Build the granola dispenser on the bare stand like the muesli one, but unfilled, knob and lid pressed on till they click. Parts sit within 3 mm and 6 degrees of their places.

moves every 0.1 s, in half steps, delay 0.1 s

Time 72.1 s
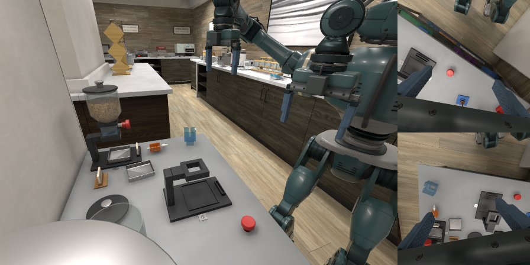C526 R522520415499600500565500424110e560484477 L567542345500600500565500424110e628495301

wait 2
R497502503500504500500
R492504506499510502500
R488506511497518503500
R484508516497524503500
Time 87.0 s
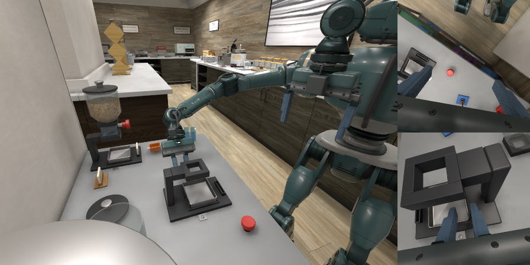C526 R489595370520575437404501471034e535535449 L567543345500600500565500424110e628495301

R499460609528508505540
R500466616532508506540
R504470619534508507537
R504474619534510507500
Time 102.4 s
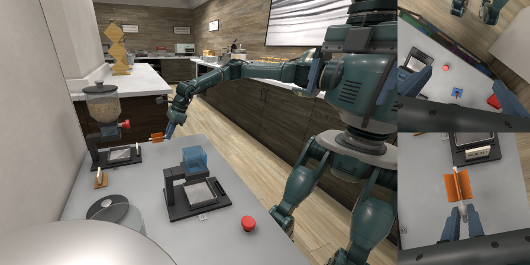C526 R470586417461591486465500594015e546525476 L576522340500600500565500424110e636486298

R552440416e487482481 Le500500500
R554442417
R555444415501502498500
R555448415
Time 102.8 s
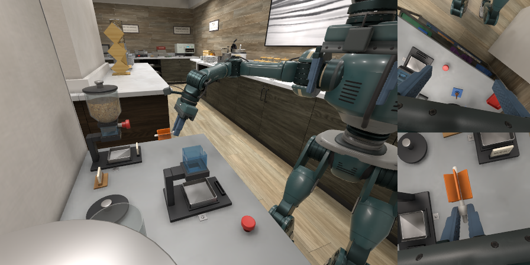C526 R482573399460591486466499594015e542522471 L576522340500600500565500424110e636486298

R555450413
R557454413500502500500
R560458410e477478440
R560462410e478476432
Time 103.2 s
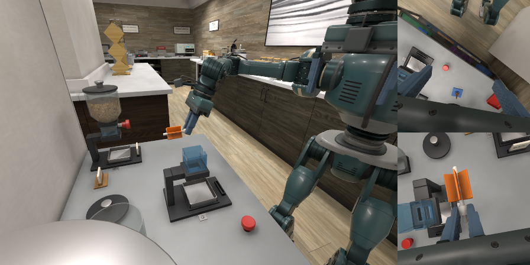C526 R495562379460591487467500594015e537518459 L576523340500600500565500424110e636486298

R557472415500502500500e482480433
R554486425
R542498442
R527504462
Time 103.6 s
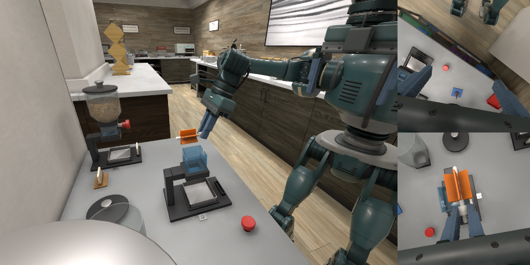C526 R506559363460591487468499595015e534515445 L576523340500600500565500424110e636486298

R514506483
hold
hold
hold
R502510501
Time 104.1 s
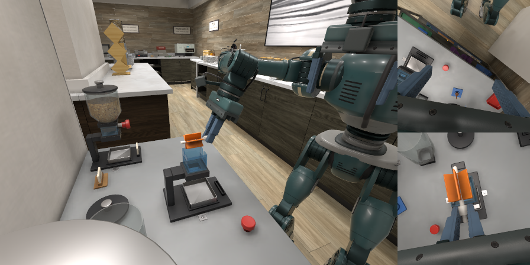C526 R508559361460591487468500595015e534515443 L576522340500600500565500424110e636486298

R504522501
R504528501497500501500
R502530501
R500534500500500500500
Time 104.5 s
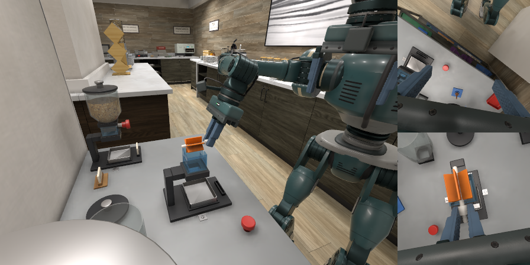C526 R508564361460591486468500595015e533517444 L576522340500600500565500424110e636486298

R499536502
R500532500
R500530500
R500524500
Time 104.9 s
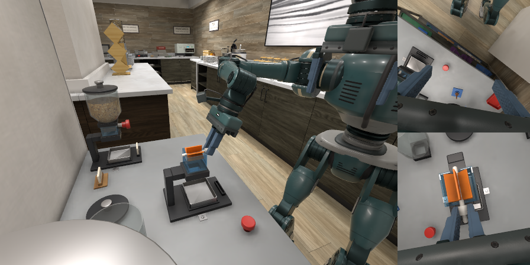C526 R508571361460591487468500595015e533520444 L576522340500600500565500424110e636486298

R500518500
R500508500
hold
hold
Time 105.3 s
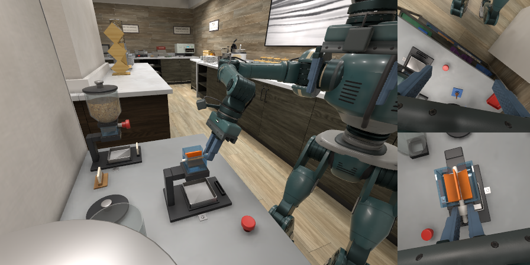C526 R508575361460591486468500595015e533521444 L576522340500600500565500424110e636486298

R500500500500500500520
hold
hold
hold
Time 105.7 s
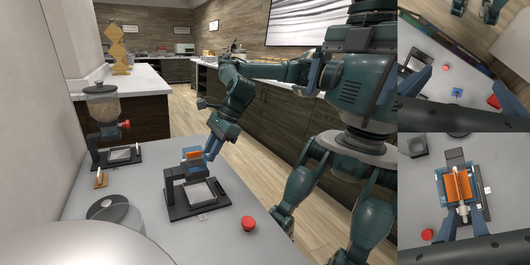C526 R508575361460591486468500595033e533521444 L576522340500600500565500424110e636486298

hold
hold
R504490501
R510472503
R513450506e502478507
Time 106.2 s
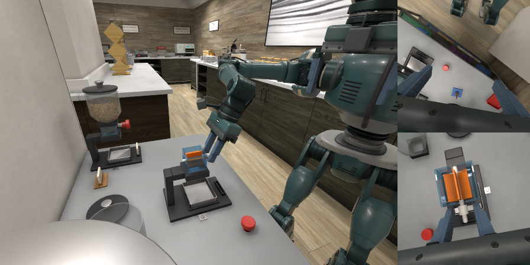C526 R509573361460591486468500595035e533520444 L576523340500600500565500424110e636486298

R517434507e503468509
R518416508
R520398511
R517384514
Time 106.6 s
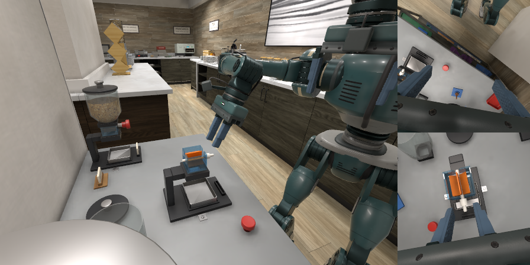C526 R513557363460591486468500595035e534513446 L576523340500600500565500424110e636486298

R514380515
R513382513
R510380514e511448491
R508382513e514446490
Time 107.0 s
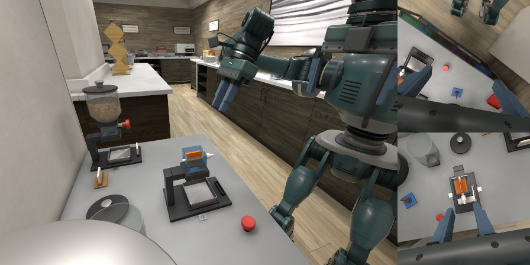C526 R516531366460591486468500595035e536503445 L576523340500600500565500424110e636486298

R508392513e516444488
R507410511e520442496
R506434508e521450500
R503462505e515468500
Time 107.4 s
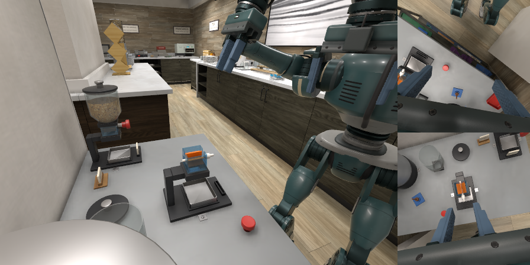C526 R518509369460591486468500595035e540491444 L576522340500600500565500424110e636486298

R499486502e506486500
hold
hold
hold
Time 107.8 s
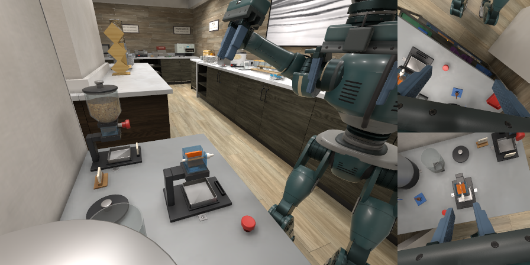C526 R518505369460591486468500595035e541489444 L576522340500600500565500424110e636486298

R500500500 B500499501
B500496504
B500491508
B500486512
B500481516
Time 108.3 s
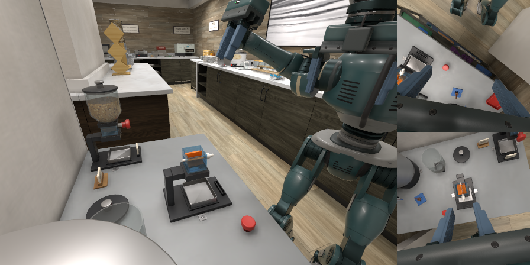C526 R516505369460591486466500594035e538489444 L575522341499600500566500425110e636486300

B500477520
B500474523
B500471526
B500469528
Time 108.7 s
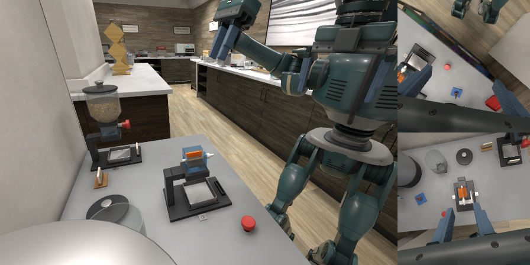C526 R511505368461591483460500591035e527489444 L572522344499600500571500430110e635486307

B501466530
B501464532
B501464533
B500463533
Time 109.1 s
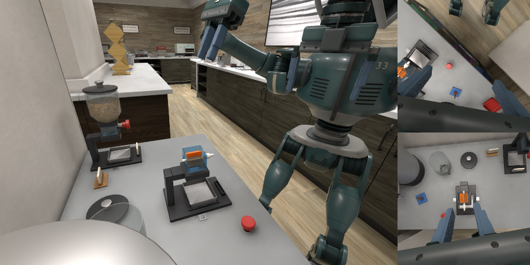C526 R504505365463591479451500587035e513489443 L567522347500600500578500437110e633486317

B500463533
B500463532
B501466530
B501467529
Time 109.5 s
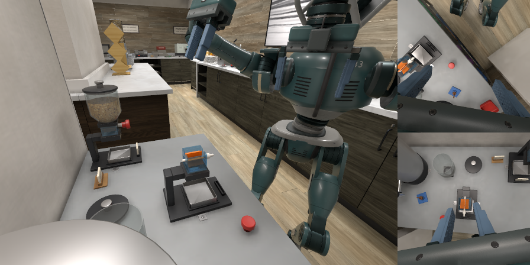C526 R497505362466591476443500582035e498489440 L561522351500600500584500445110e631486327

B500470527
B500473524
B500477521
B500481517
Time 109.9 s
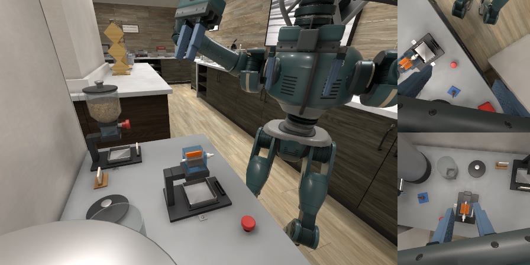C526 R492505359467591473437500577035e488489437 L557522353500600500587500452110e628486334

B500486513
B500490509
B500494505
hold
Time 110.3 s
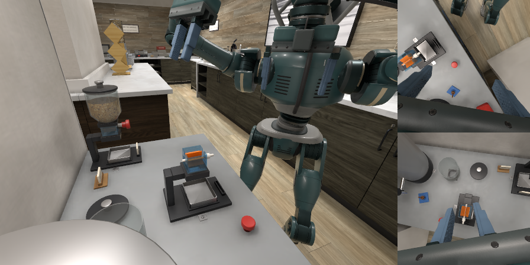C526 R490505358468591472434500575035e483489436 L555522353500600500589500454110e627486337

hold
hold
R486516504499502502540
R469536511499504504540
